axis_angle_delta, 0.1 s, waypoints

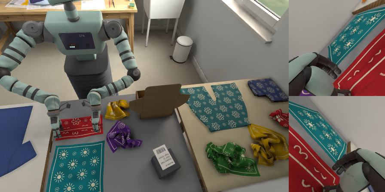R 569 -144 799, 25 1 -97, 97 2 25, 35, tips 13 15 105, 18 63 105, 4 63 105. L 564 70 800, 25 1 -97, -97 -2 -25, 35, tips 13 -15 105, 18 -64 105, 3 -63 105. Base. Camera 1003 242 1704, -58 15 -80, 16 99 6

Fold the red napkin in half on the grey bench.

right position: 0.0 0.0 0.0; rotation: -0.09 1.00 0.01 1.8; gripper: 3.5; thumb: 0.0 0.1 -0.1; index: 0.0 -0.2 0.0; middle: 0.0 -0.1 0.0
left position: 0.0 0.0 0.1; rotation: 0.03 1.00 0.00 1.6; gripper: 3.5; thumb: 0.0 -0.2 0.0; index: 0.0 0.1 0.0; middle: 0.0 0.2 0.0
base: 0.0 0.0 0.0
